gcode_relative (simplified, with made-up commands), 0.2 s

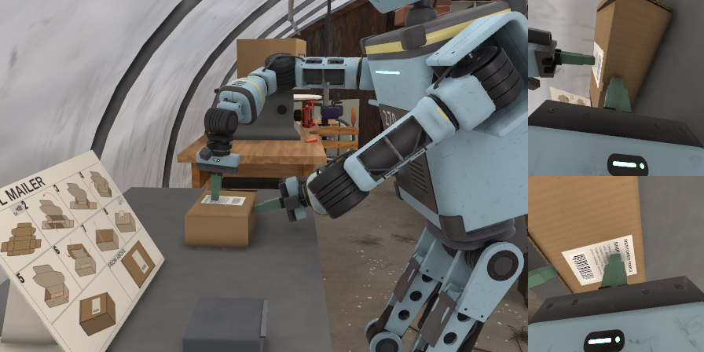R 553 -149 96, 11 -2 -99, 98 -15 11, 0. L 430 -132 62, 94 -15 -30, -30 4 -95, 0. Base. Camera 487 1067 446, -6 -97 -24, -100 6 0

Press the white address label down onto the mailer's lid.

T1 G91 G1 X-19.8 Y3.3 Z-0.4
